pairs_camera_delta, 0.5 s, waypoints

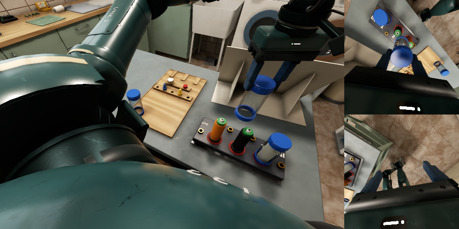R 444 252 77, 2 65 76, 31 72 -63, 110. L 214 -72 348, 0 65 76, -100 0 -1, 53. Base. Head 50 49. Camera 517, 0 -65 -76

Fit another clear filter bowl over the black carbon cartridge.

R: position x=+0 y=+0 z=+0 rotation rx=+0.0 ry=+0.0 rz=+0.0 | L: position x=+25 y=+39 z=+6 rotation rx=+0.1 ry=-10.1 rz=-12.2 grip=-9 | head pan=-0.2 tilt=+0.0
